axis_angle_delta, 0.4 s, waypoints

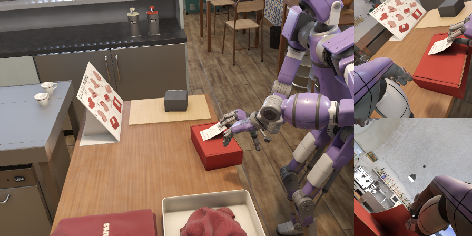R 475 56 940, 87 -26 -42, 46 12 88, 0, tips 16 41 124, 23 52 126, 7 51 125, -10 43 56. L 448 286 995, -4 -5 -100, -82 58 0, 96, tips 15 12 123, 21 -106 124, 4 -106 125, -13 -107 122. Base. Camera 749 1327 1764, -5 -86 -52, -99 9 -6

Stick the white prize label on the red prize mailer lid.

right position: -0.4 0.0 -1.6; rotation: 0.23 0.96 0.14 0.2; thumb: -0.1 0.6 -0.2; index: -0.1 -0.6 -0.3; middle: -0.1 -0.4 -0.2; ring: 0.0 -0.1 0.0
left position: 2.9 -2.7 -0.1; rotation: 0.54 0.21 -0.82 16.4; thumb: 0.0 0.0 0.0; index: 0.0 0.0 0.0; middle: 0.0 0.0 0.0; ring: 0.0 0.0 0.0
base: 0.0 0.0 0.0
